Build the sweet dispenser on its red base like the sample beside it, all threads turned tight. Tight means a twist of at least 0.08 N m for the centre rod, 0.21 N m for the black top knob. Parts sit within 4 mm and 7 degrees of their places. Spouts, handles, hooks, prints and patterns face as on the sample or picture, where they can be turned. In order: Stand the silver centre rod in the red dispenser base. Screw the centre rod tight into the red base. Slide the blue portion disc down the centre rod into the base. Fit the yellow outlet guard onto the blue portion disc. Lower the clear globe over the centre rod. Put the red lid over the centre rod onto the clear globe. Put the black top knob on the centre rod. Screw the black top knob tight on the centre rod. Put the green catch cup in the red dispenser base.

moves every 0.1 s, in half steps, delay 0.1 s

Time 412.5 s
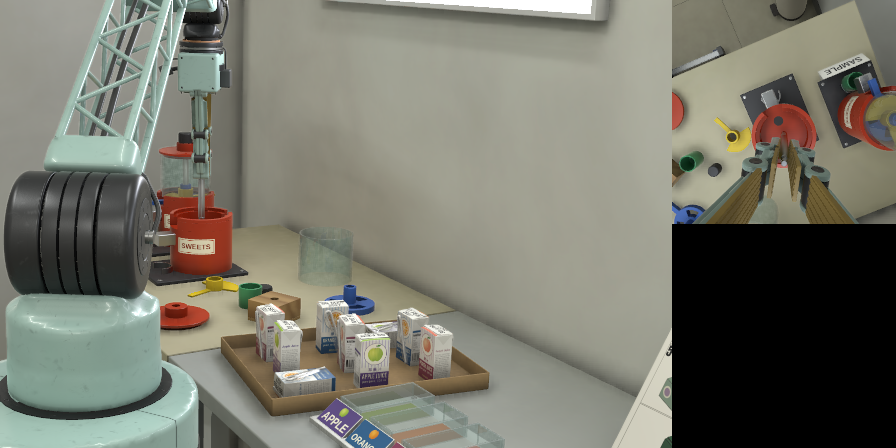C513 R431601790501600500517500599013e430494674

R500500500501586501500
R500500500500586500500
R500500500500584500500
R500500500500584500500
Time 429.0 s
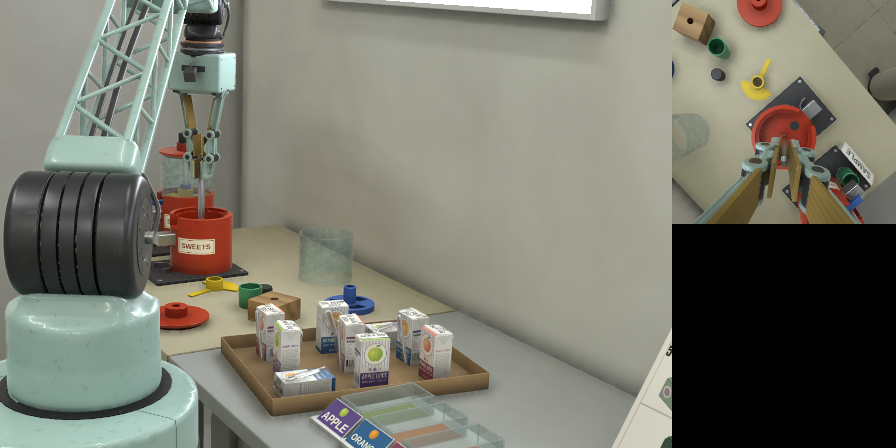C513 R431601790500600500412500547013e430495674

R501500501500586500500
R501500501501586499500
R503500500501584499500
R503500500500584500500
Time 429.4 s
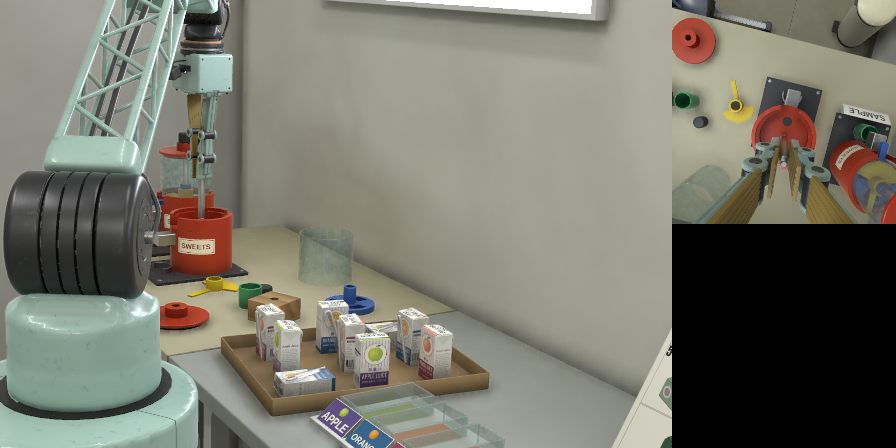C513 R431601790500600500455500589013e430495674

R503500500500584500500
R503500500500586500500
R503500500500586500500
R503500500499586499500
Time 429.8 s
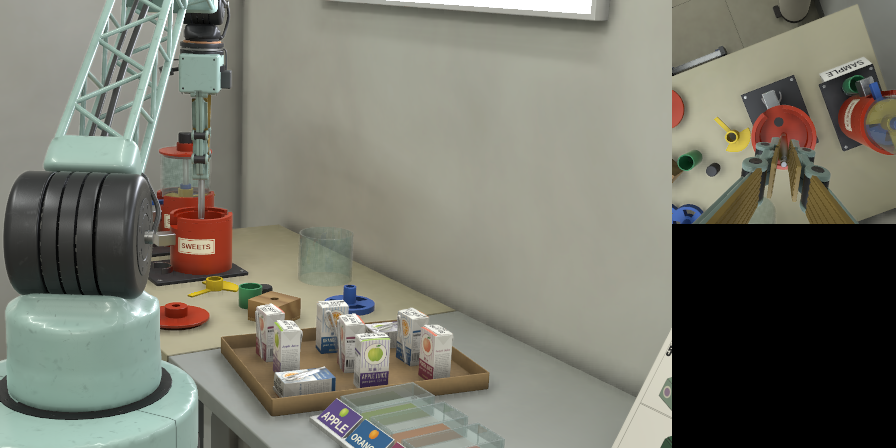C513 R431601790500600500515500599013e431495674

R503500500499584499500
R503500500500584500500
R501500499500584500500
R501500499500586500500
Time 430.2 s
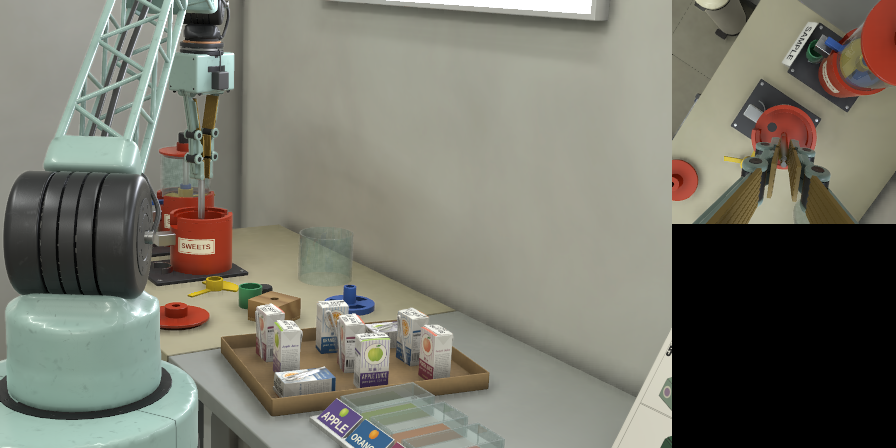C513 R431601790500600500569500572013e430495674

R501500499499586499500
R503500497500574500500
R501500499500544500500
hold
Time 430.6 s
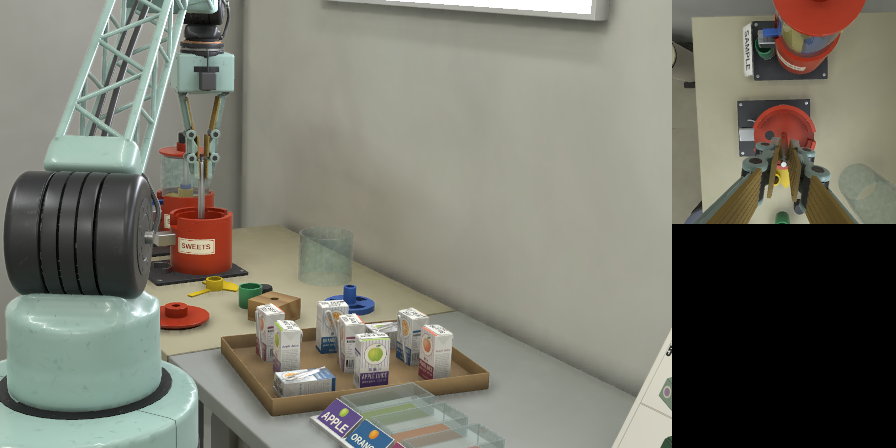C513 R431601790500600500597500525013e431494674

R501500499
hold
R501500499499500499513
hold
hold
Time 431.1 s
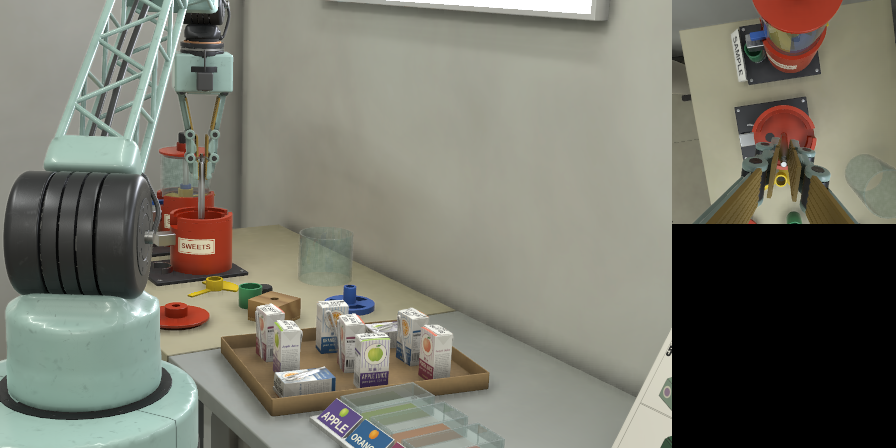C513 R431601790500600500598500522013e430495674

hold
hold
hold
hold
hold
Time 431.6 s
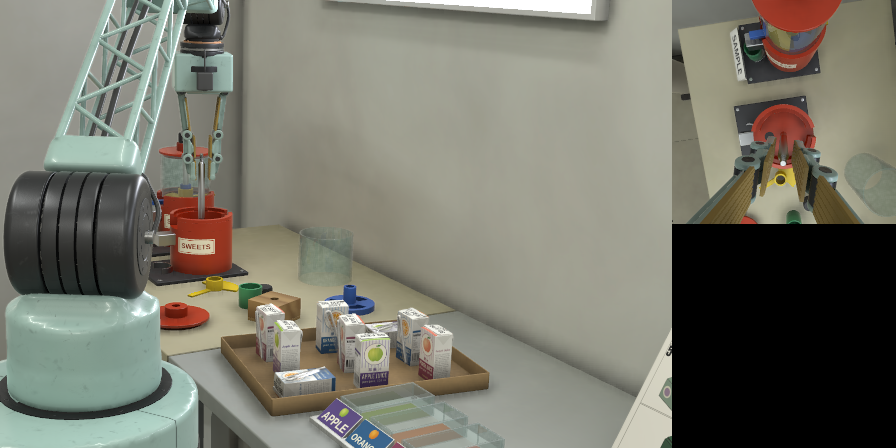C513 R431601790500600500597500522026e430495674

R500500500500490500500
R500500500500458500500
R500500500500430500500
R500500500500416500500
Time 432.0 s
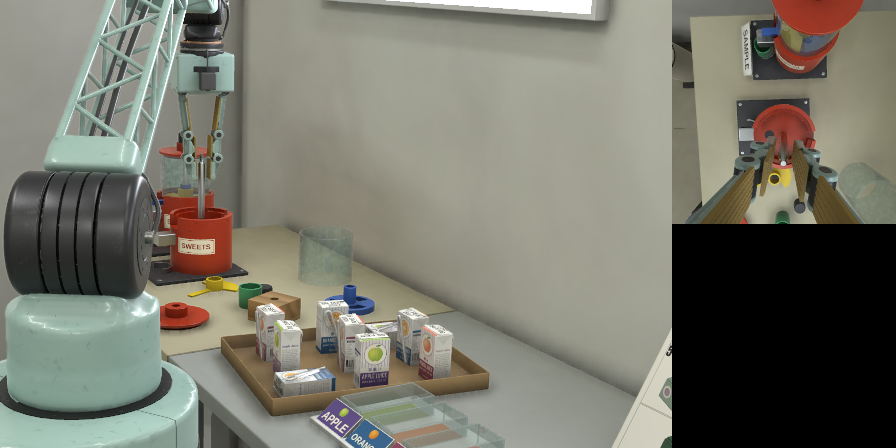C513 R431601790500600500588500547026e430495674

R500500500500414500500
R500500500500414500500
R500500500500416500500
R500500500500416500500
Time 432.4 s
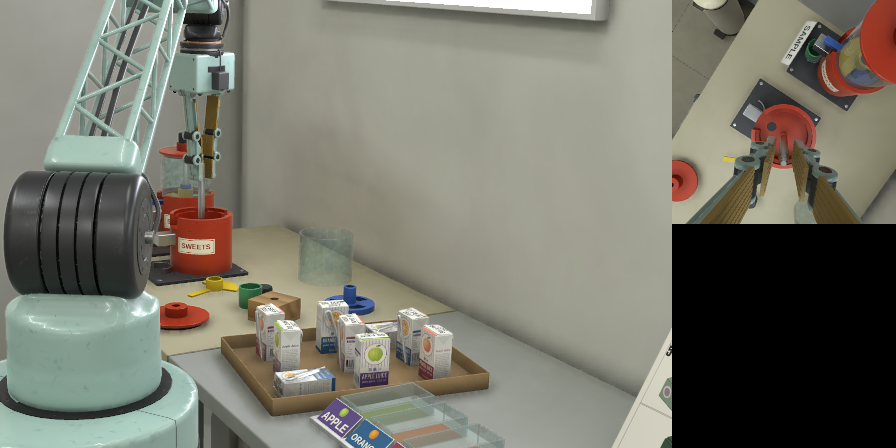C513 R431601790500600500545500589026e430495674

R500500500500416500500
R500500500500414500500
R500500500500416500500
R500500500500416500500
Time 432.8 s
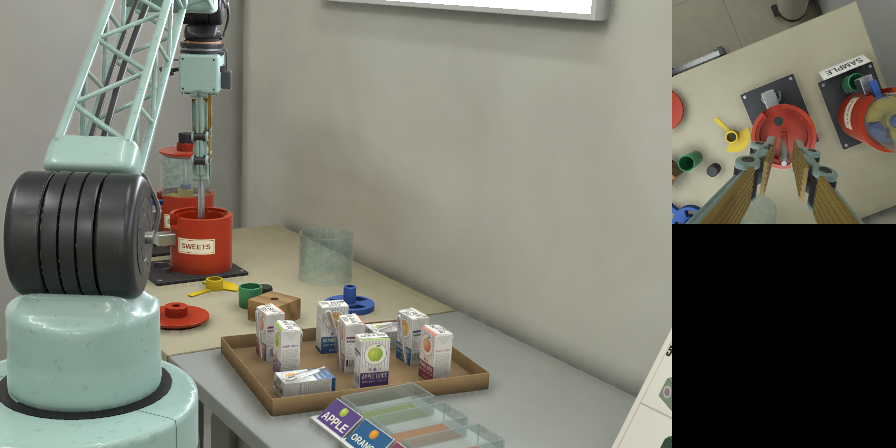C513 R431601790500600500485500599026e430495674

R500500500500416500500
R500500500500414500500
R500500500500416500500
R500500500499414499500
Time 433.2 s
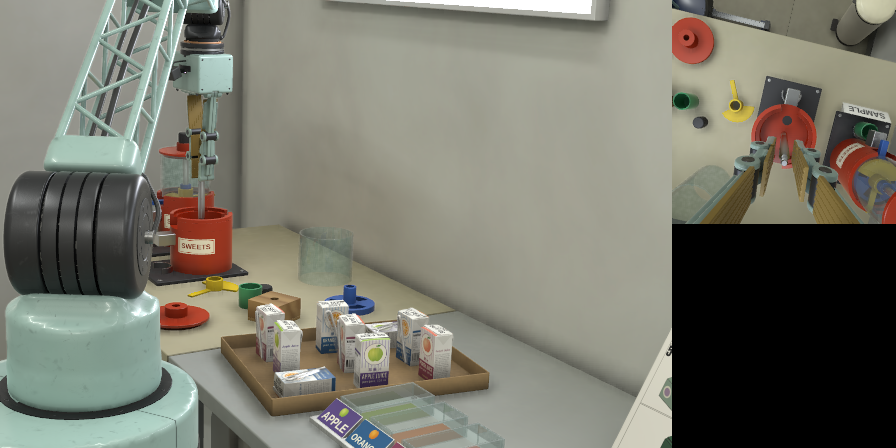C513 R431601790500600500431500573026e431495674

R500500500499414499500
R500500500500416500500
R500500500500416500500
R500500500500416500500
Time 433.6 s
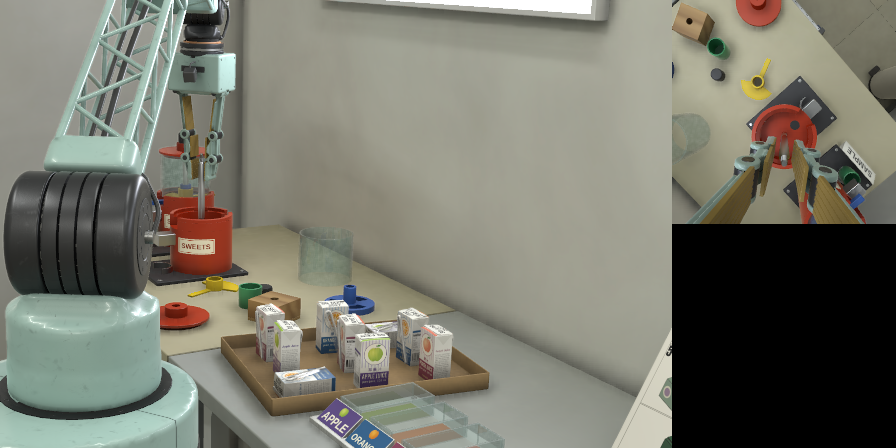C513 R432601790500600500402500520026e430495674

R500502500500416500500
R501500499500416500500
R500498500500414500500
R500500500500414500500
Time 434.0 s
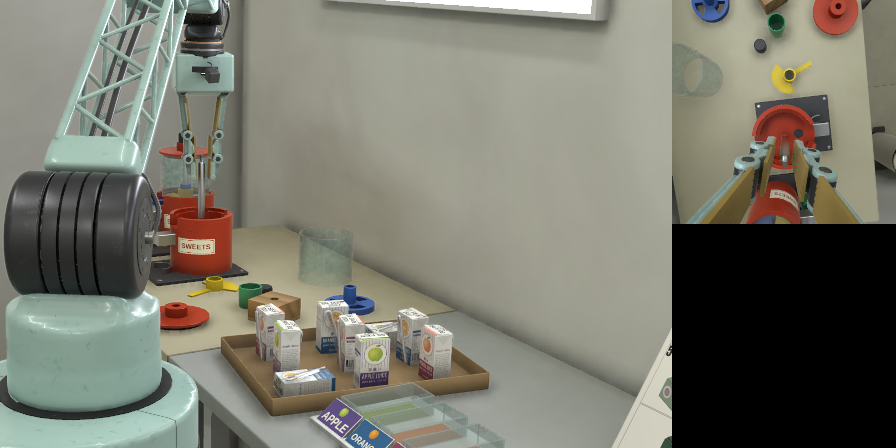C513 R432601790500600500409500460026e431495674

R500500500500416500500
R500500500500416500500
R500500500500416500500
R500502500500414500500
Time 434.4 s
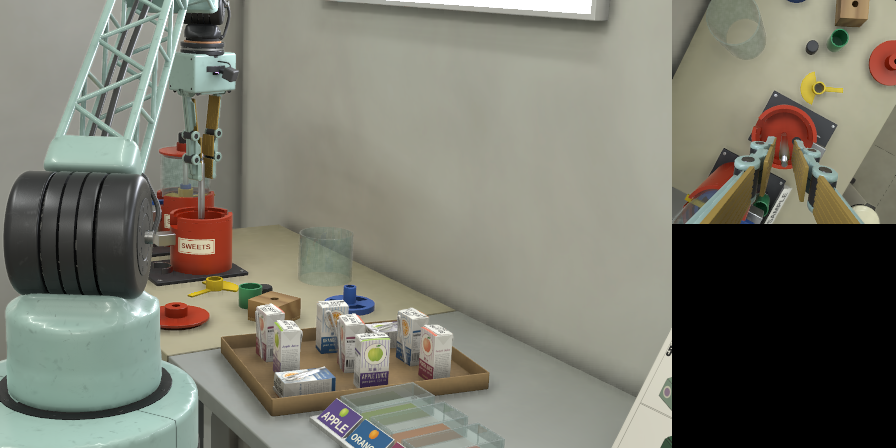C513 R432601790500600500448500414026e431495674

R500500500500414500500
R500498500500416500500
R500500500500416500500
R500500500500420500500
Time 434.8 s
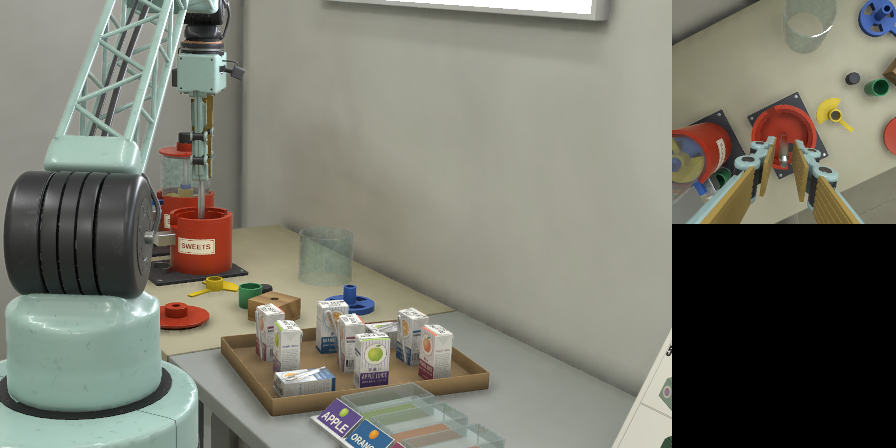C513 R432601790500600500507500400026e431495674

R500500500500448500500
hold
hold
hold
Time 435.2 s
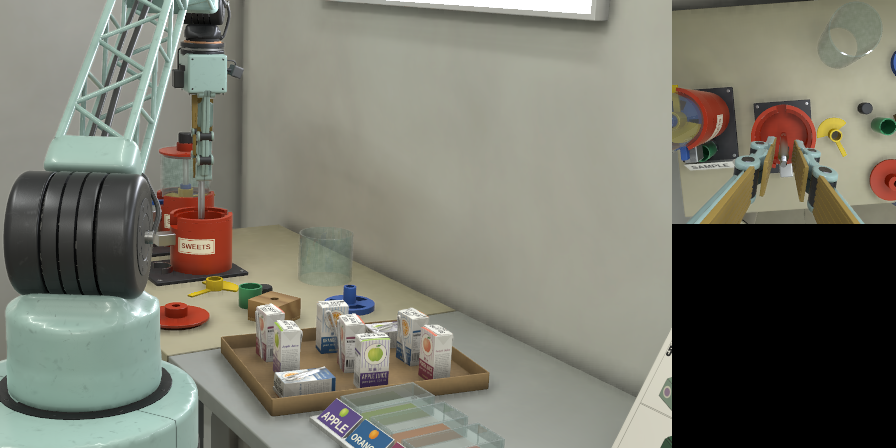C513 R432601790500600500530500404026e431495674

R500500500500500500474
hold
hold
hold
hold
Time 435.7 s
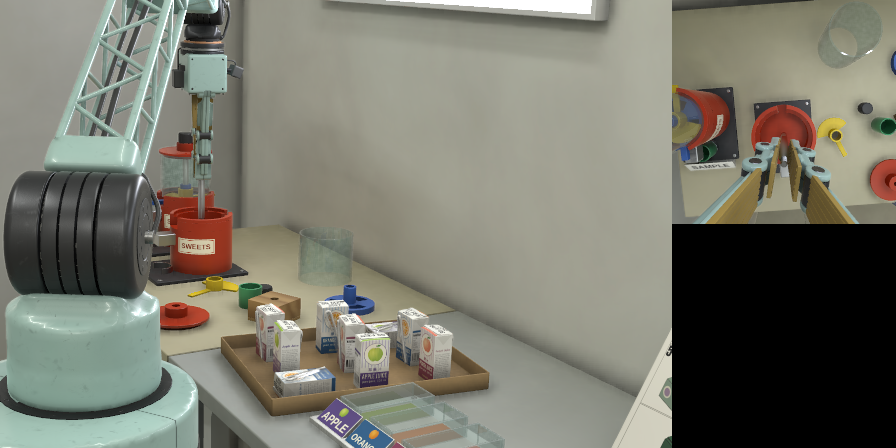C513 R432601790500600500530500405013e431495674

hold
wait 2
R500500500500520500500
R500500500500552500500
R500500500500576500500
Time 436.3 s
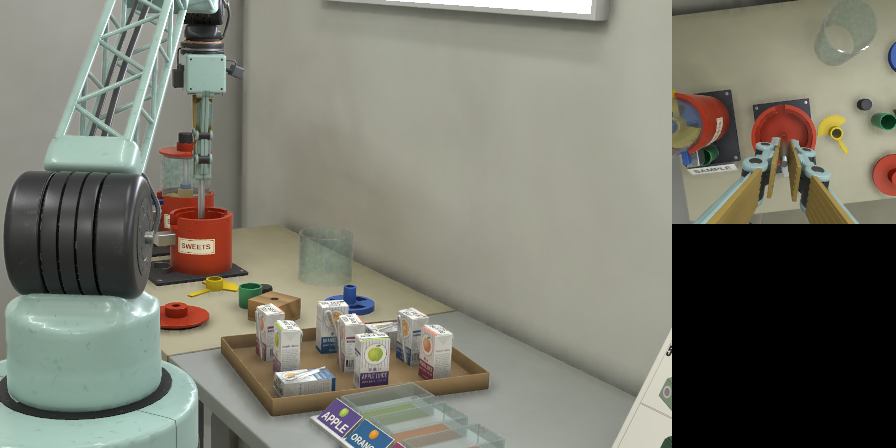C513 R432601790500600500514500401013e431495674

R500500500500584500500
R500500500500584500500
R500500500500586500500
R500500500500586500500
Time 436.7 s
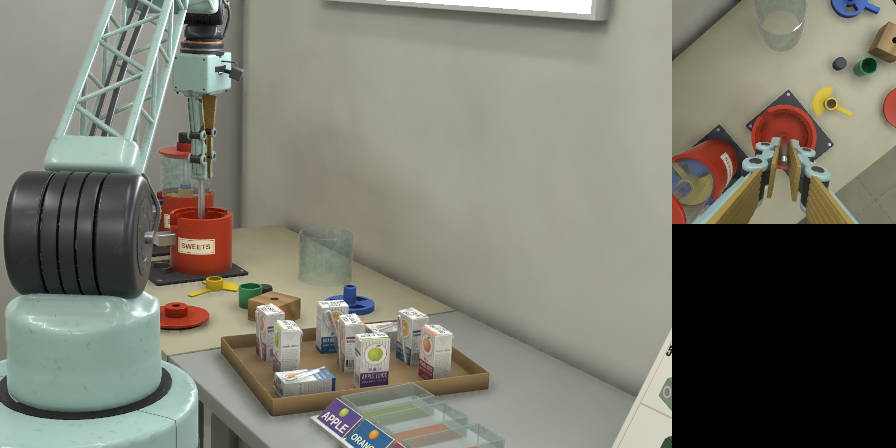C513 R432601790500600500455500411013e431495674

R500500500500586500500
R500500500500584500500
R500500500500584500500
R500500500500584500500
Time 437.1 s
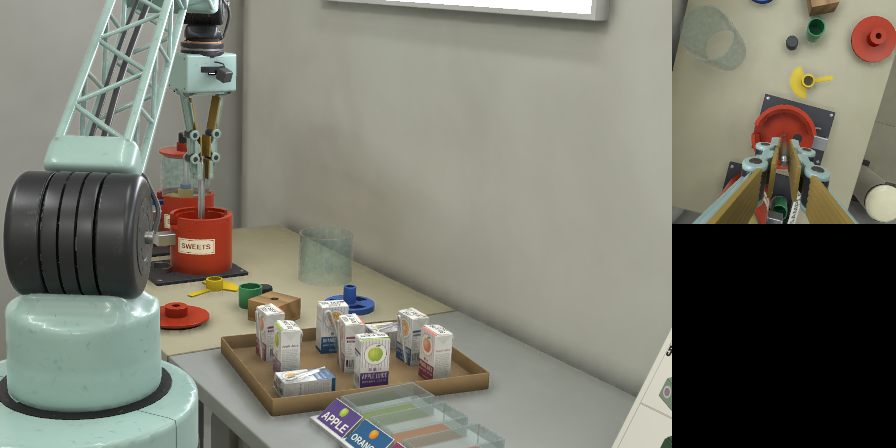C513 R431601790500600500412500453013e431495674

R500500500500586500500
R501500501500586500500
R501500501500584500500
R501500501500584500500
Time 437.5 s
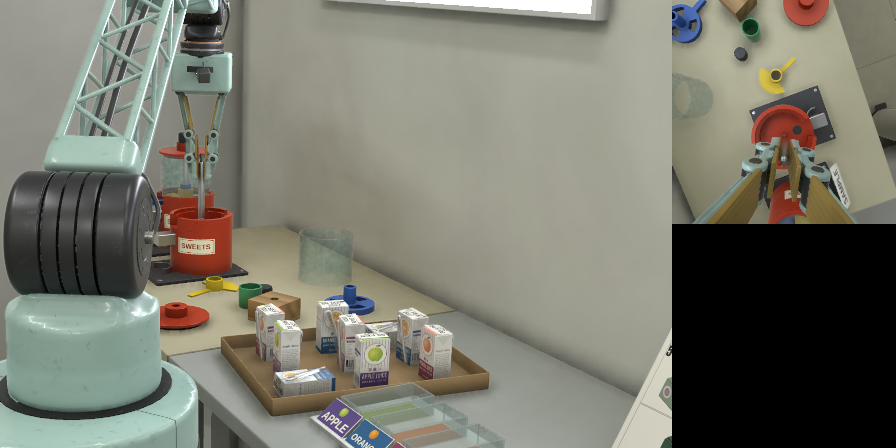C513 R431601790500600500401500513013e431495674

R501500501500586500500
R501500501500586500500
R501500501500584500500
R501500501500584500500
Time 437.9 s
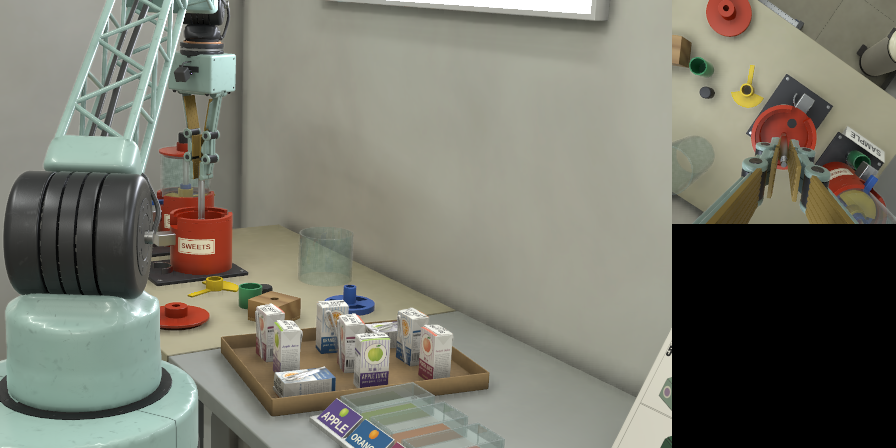C513 R431602790500600500426500567013e430495674

R501500501500586500500
R503500500500586500500
R503500500500584500500
R503500500500584500500
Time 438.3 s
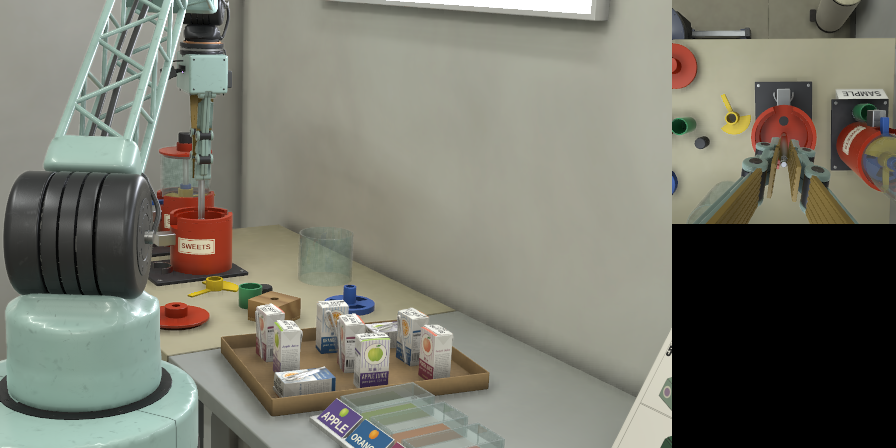C513 R431602790500600500478500598013e430495674

R503500500500586500500
R503500500500586500500
R501502499500586500500
R501502499499586499500
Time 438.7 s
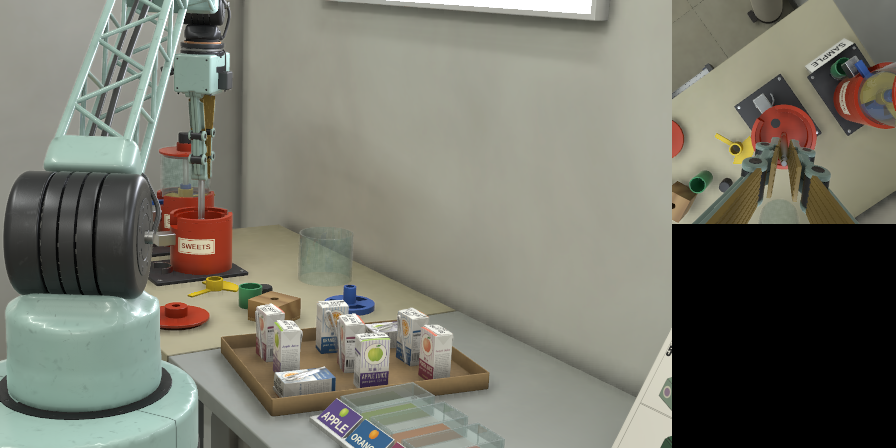C513 R431602790500600500538500592013e431495674

R500502500499586499500
R500502500500586500500
R500502500500586500500
R501502501500586500500
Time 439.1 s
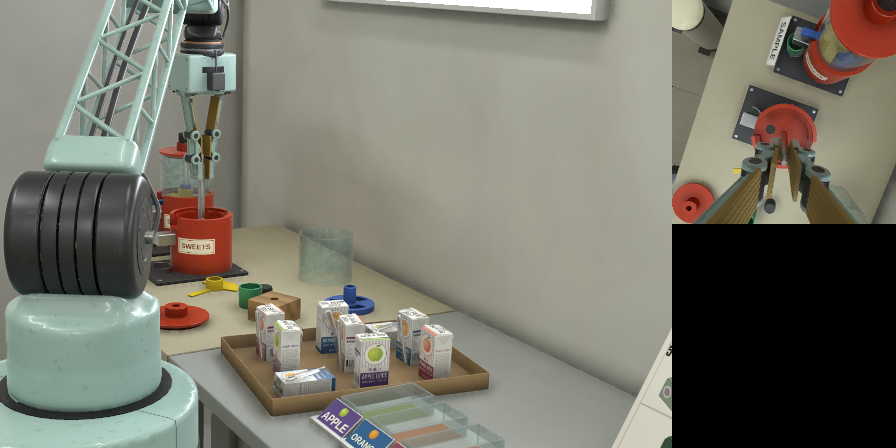C513 R432602790500600500585500553013e430495674

R500500503500574500500
R501500501500542500500
hold
hold
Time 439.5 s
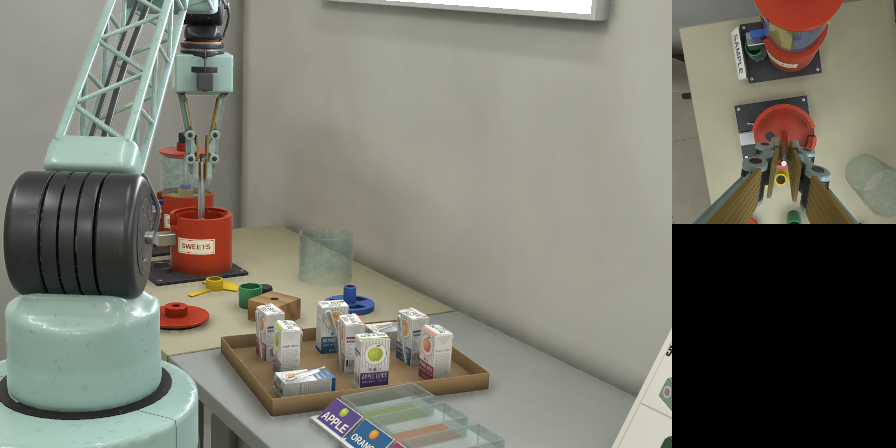C513 R431602790500600500597500522013e431495674

R500500500501500499513
hold
hold
hold
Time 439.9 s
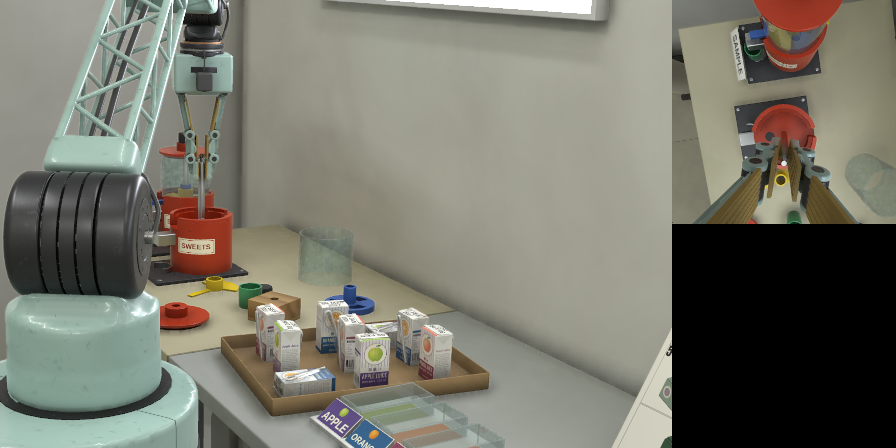C513 R432602790500600500597500522023e430495674

R500500500
hold
hold
hold
R500472500500500500522
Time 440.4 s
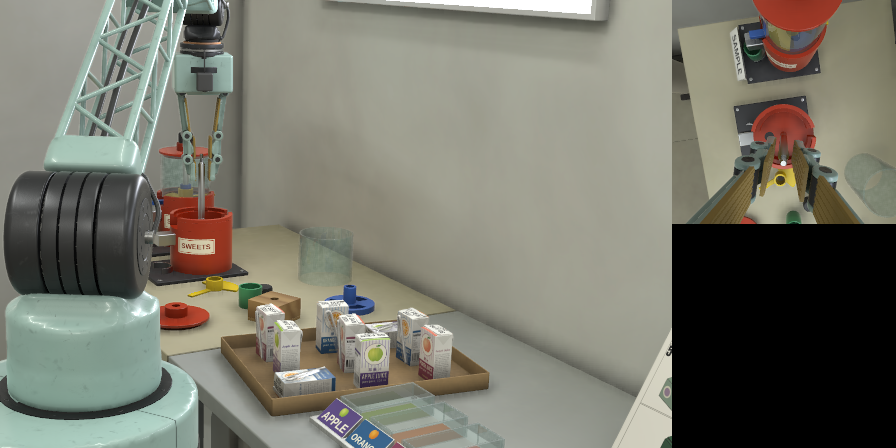C513 R432602790500600500597500522026e430495674

R500442500
R504410496
R512406489
R537432467501502501500
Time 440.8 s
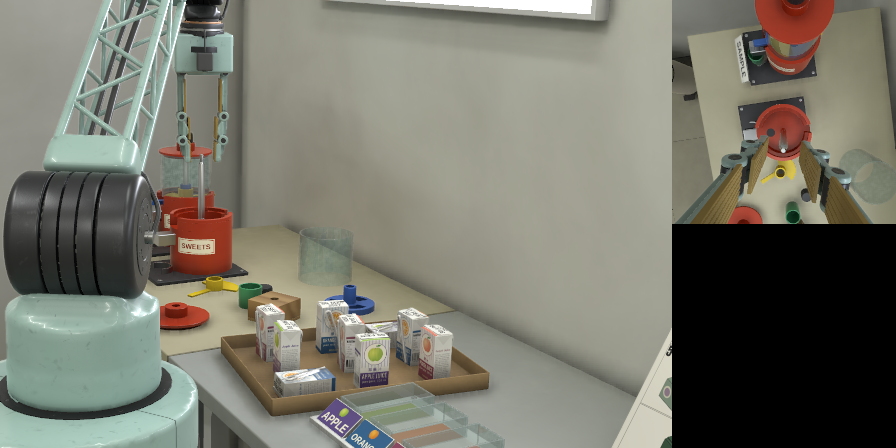C513 R432587789500600501597499522048e431490671

R562464446506504503500
R576498432510504504500
R576514432514506503500
R575526431517508503500
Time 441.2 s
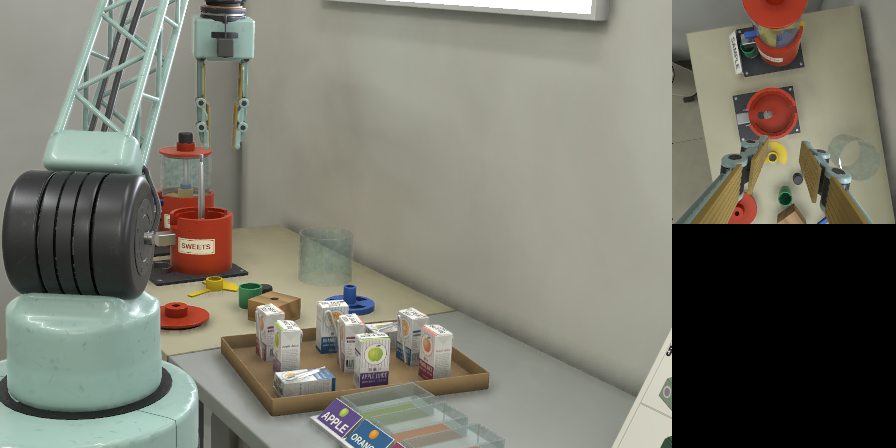C513 R446584777498600508598500519048e439470657

R578530431517508503500
R579534429518508502500
R578538431518508502500
R578542431518508502500
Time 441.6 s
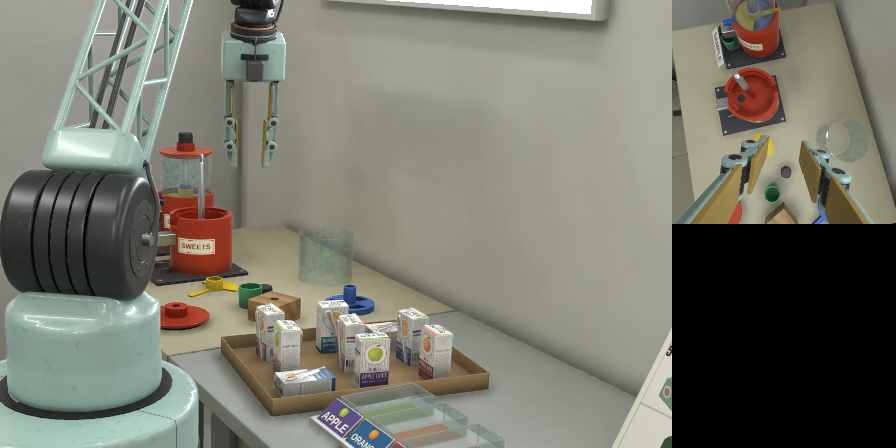C513 R462592763497598522599500514048e448455641

R579542432518508502500
R575544434518508502500
R573546432518510502500
R569544439517508500500
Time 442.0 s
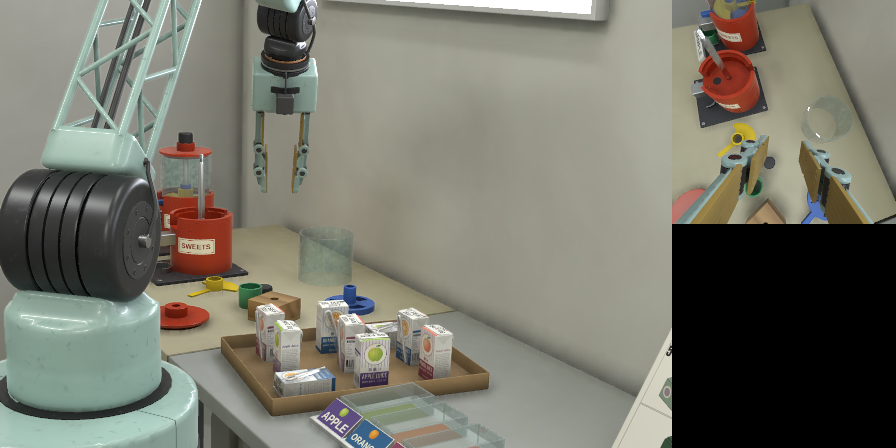C513 R478601749497593536600501508048e457447631

R560540447514508500500
R550536457511506500500
R540532464510504499500
R533526471507504499500
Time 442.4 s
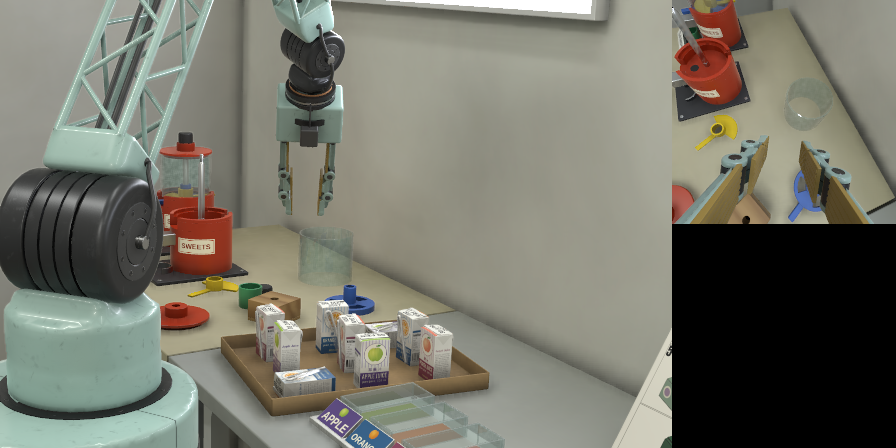C513 R489608740498589546600501504048e464446626

R529522475504504499500
R526520478504504499500
R523520481506502500500
R520520481506502500500
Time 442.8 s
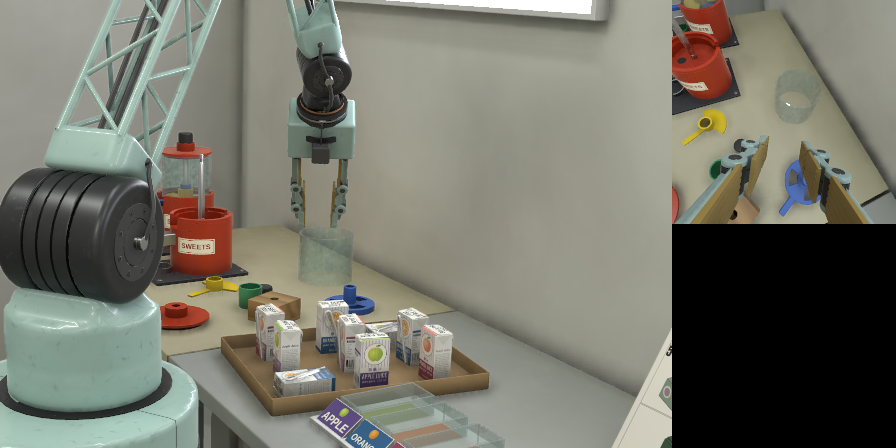C513 R495612735499587550600500501048e468446626

R520520483506502500500
R517518483504502499500
R522520482504504499500
R524524482506504500500
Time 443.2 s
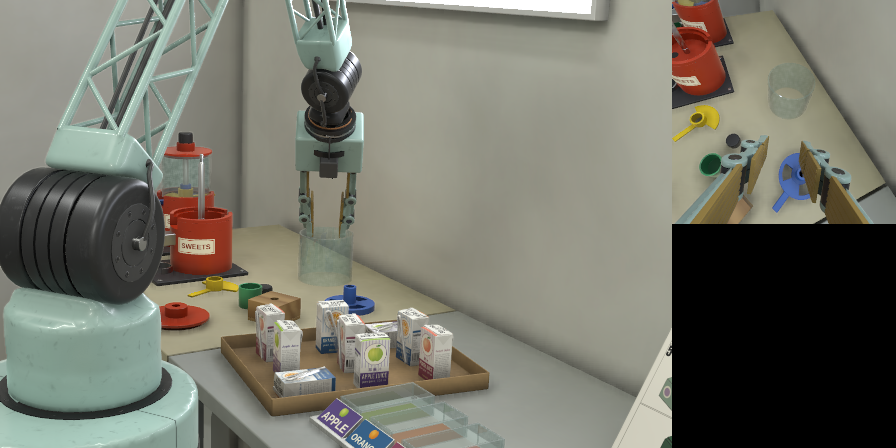C513 R499616732500585553600500499048e471447626

R527528479507502499500
R536540477507502499500
R542552471507504499500
R540564478506504500500
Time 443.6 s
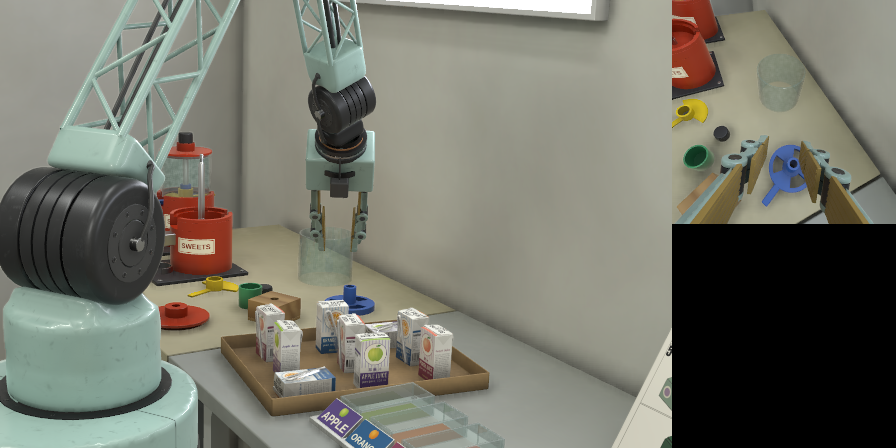C513 R506624727502582557600500497048e478452628

R530564491
R517548500501500499500
R507522502
hold
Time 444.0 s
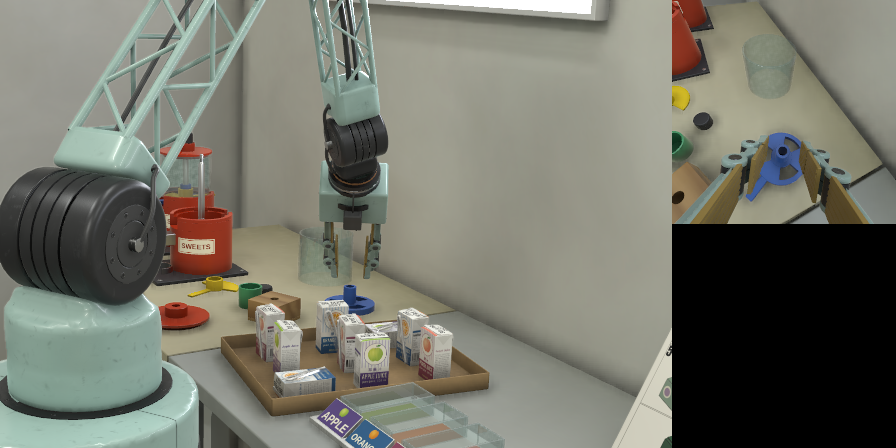C513 R510634726502581559600500497048e485459633

hold
R501504501
R500518506
R500532511
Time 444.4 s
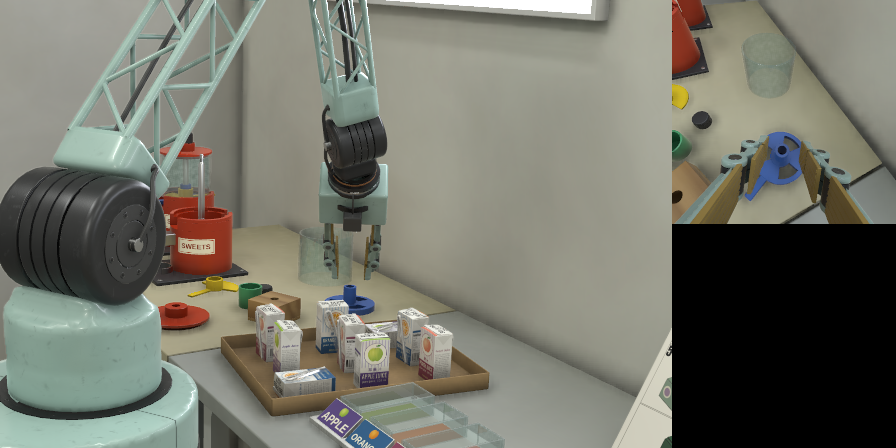C513 R510635726502581559600500497048e485459634

R500546517
R501550516
R501540513
R500524508
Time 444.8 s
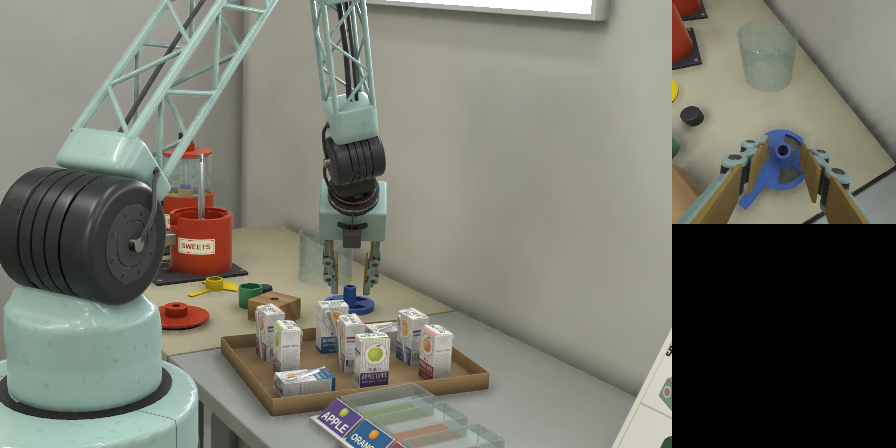C513 R510644729502581558600500497048e487467640

R499510504
hold
hold
hold
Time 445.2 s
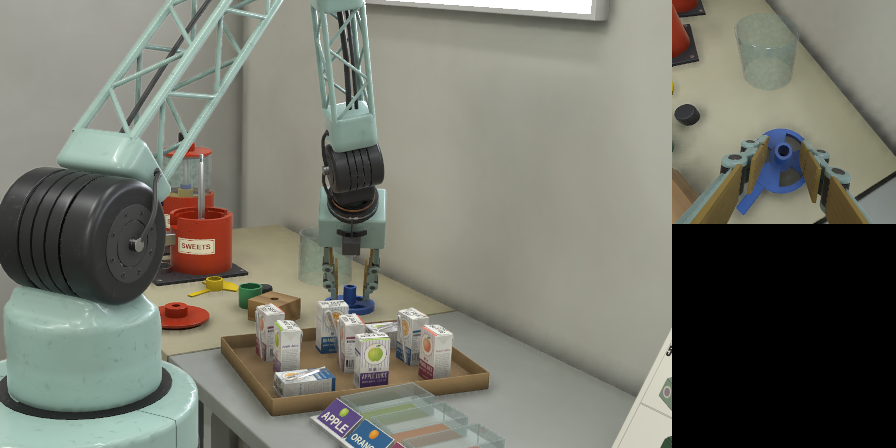C513 R510646730502581559600500497048e487468641

R500500500500500500460
R500500500500500500460
R500500500500500500460
R500500500500500500460
R500500500500500500470
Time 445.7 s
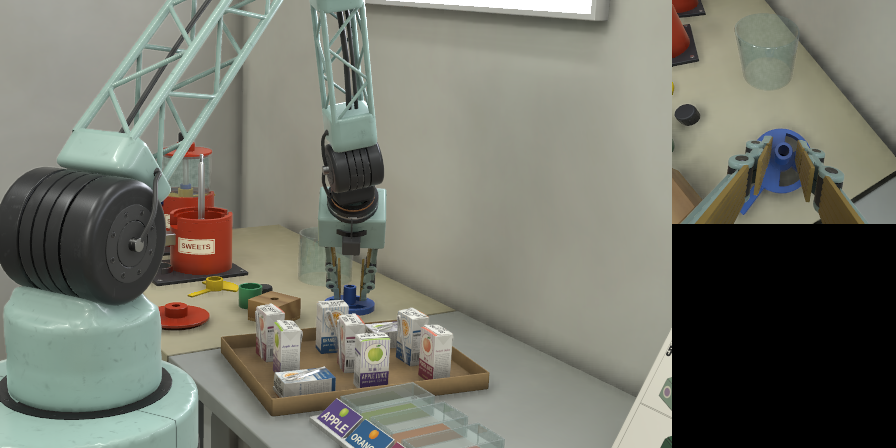C513 R510646730502581559600500497024e487468641

hold
hold
hold
R499480501
R493458504503500500500
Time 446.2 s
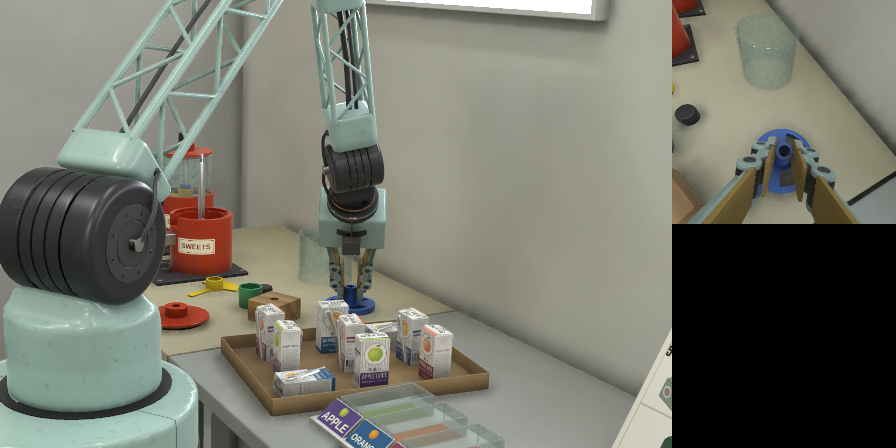C513 R510645730502581559600500497023e487467640

R478430515503500497500
R463412530504500496500
R445408541500502497500
R437410547497506497500
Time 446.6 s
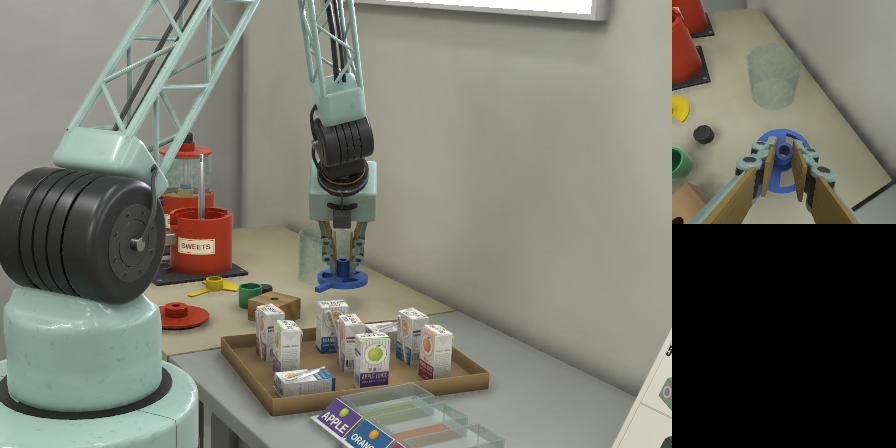C513 R503628735504579561600498496023e477456634

R431420552496510499500
R427424554496512499500
R428428555496514499500
R428432555497514500500
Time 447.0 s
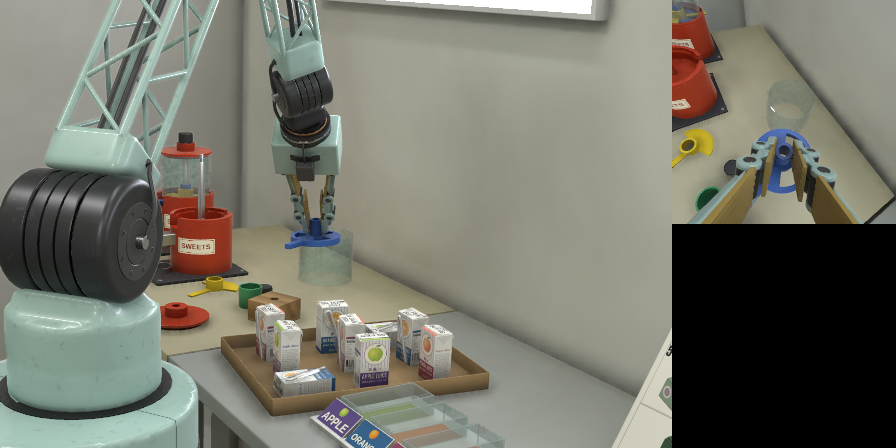C513 R488613746510582557599496488023e460448631

R427432557500514500500
R424430559500514500500
R424432562500516500500
R422434561500518500500
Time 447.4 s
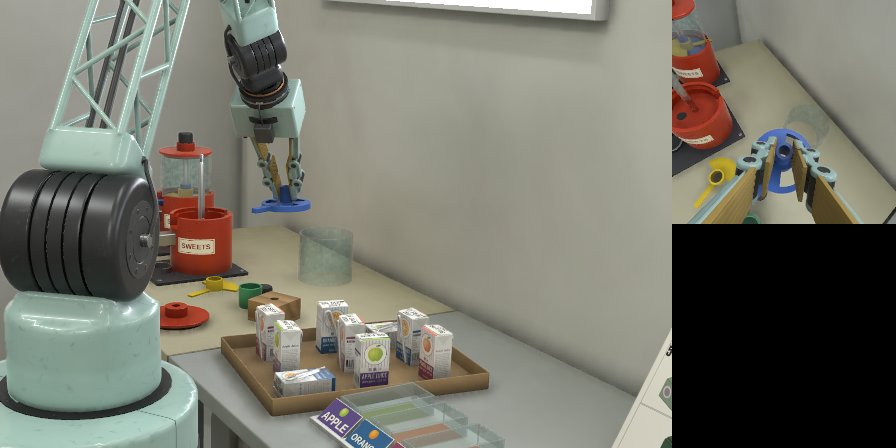C513 R473600757516583553597496477023e445445630

R424430565503518500500
R421436562504518501500
R420440563506520500500
R418442565506520500500
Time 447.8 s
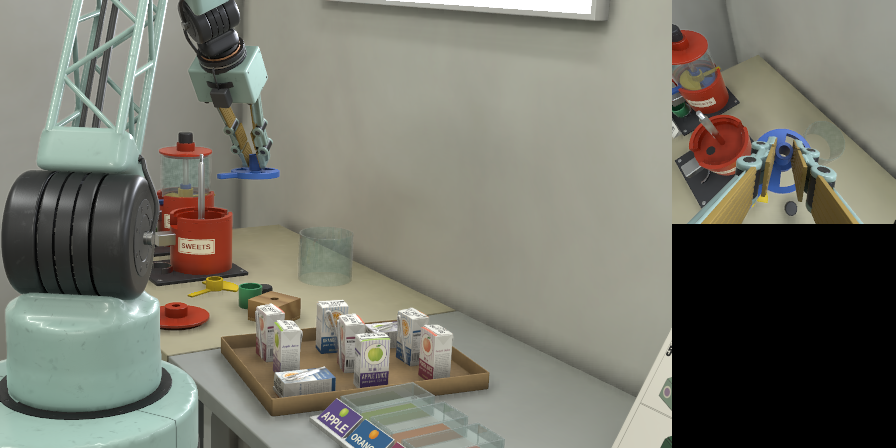C513 R456586770523583551593497463023e433445632

R417446566506520500500
R415452565507516502500
R414470566510510502500
R420488563510506502500
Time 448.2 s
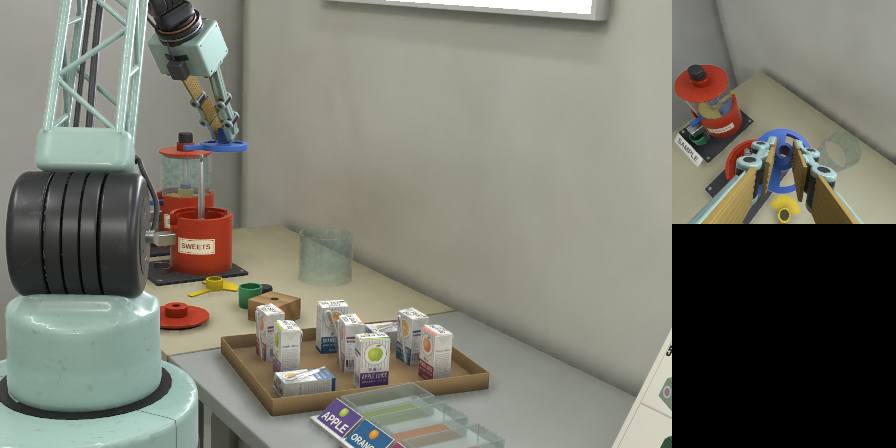C513 R439576783529582550588499452023e422450638

R444510546
R471526525503498500500
R491522505
hold
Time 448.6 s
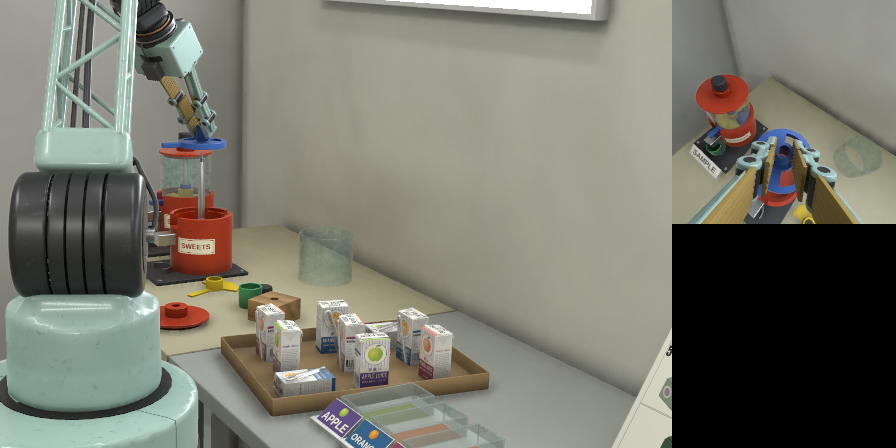C513 R431580789530581551587499451023e417455643

hold
hold
hold
hold
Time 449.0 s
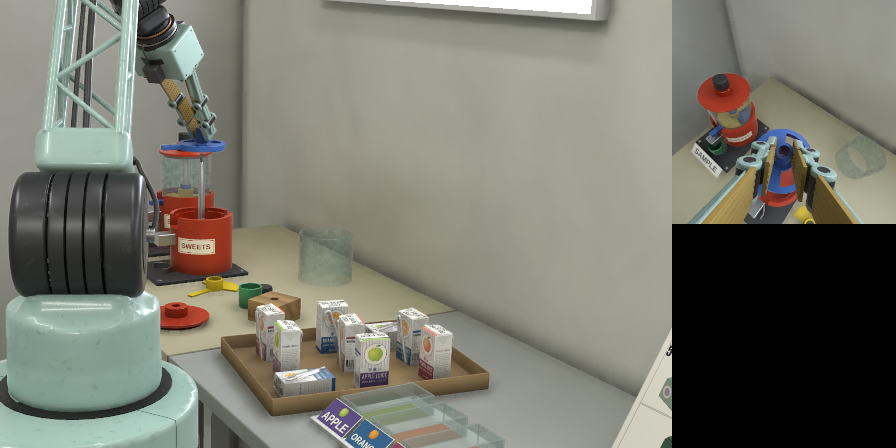C513 R431580789529581552587500451023e417455642

R500510500
R500520500
R500532500
R500538500500502500500
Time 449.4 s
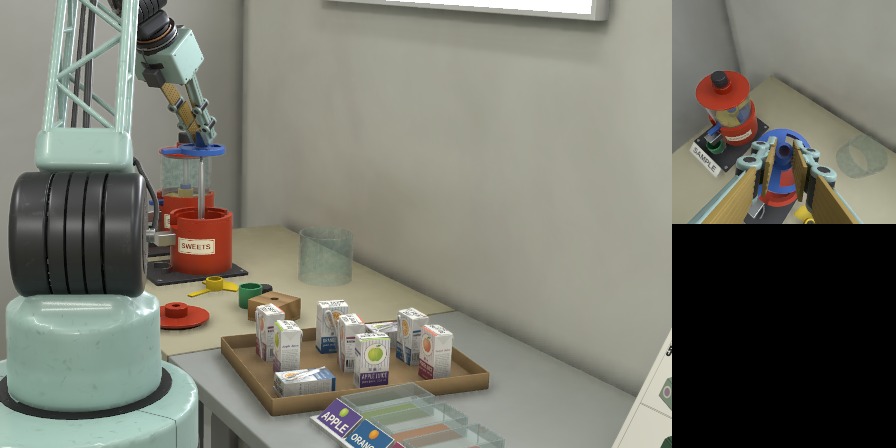C513 R431583789529581551587500451023e417456644

R500548500
R500560500
R500570500
R500578500
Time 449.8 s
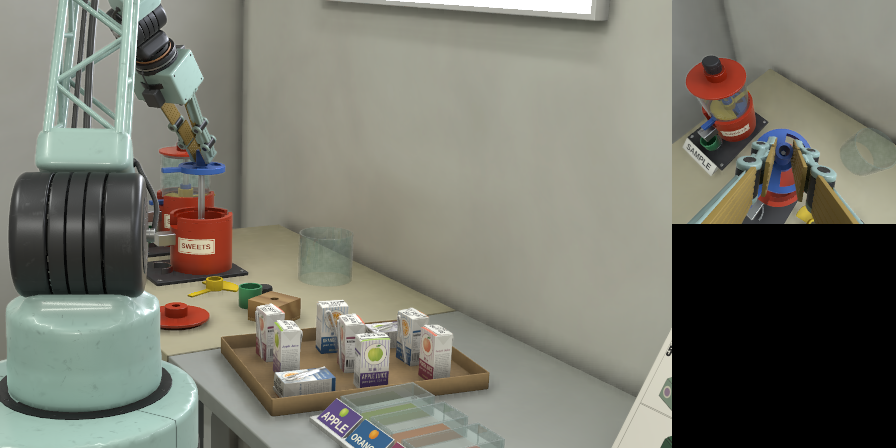C513 R431595789529581551587500450023e417461649

R500584500
R500582500
R500572497
R500562500
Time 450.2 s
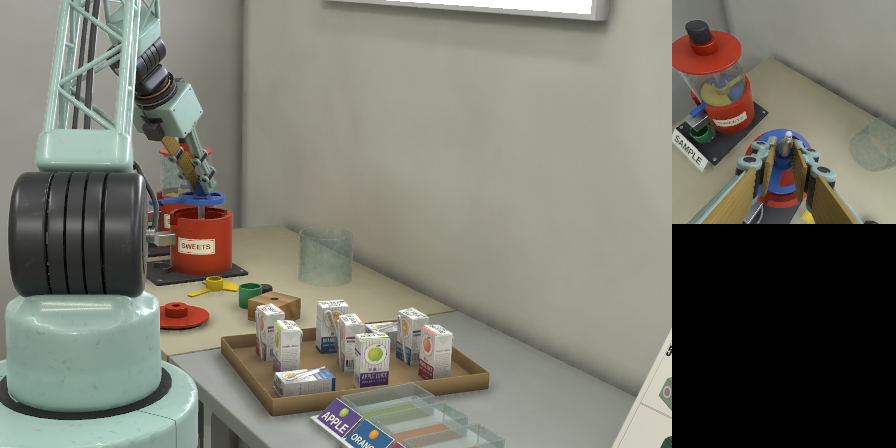C513 R431612789530581551587500450023e416468655

R499544499
R500534500
R500526500
R500520500
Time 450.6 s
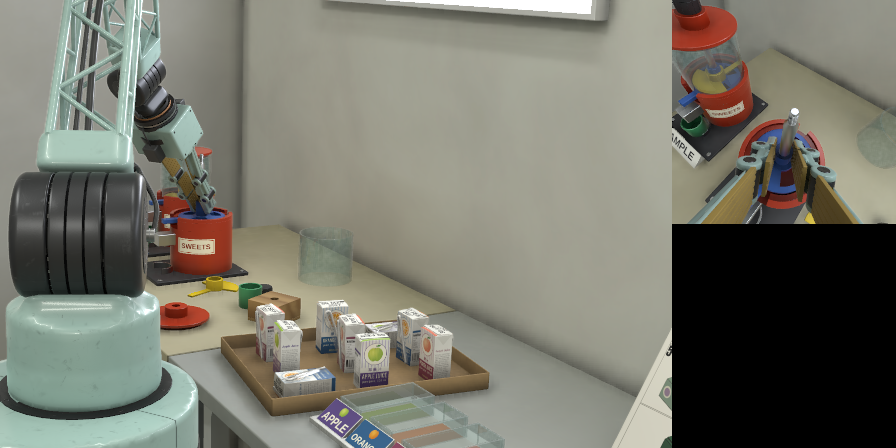C513 R431620789529581551587500450023e415473659

hold
hold
hold
R500504500497500500515
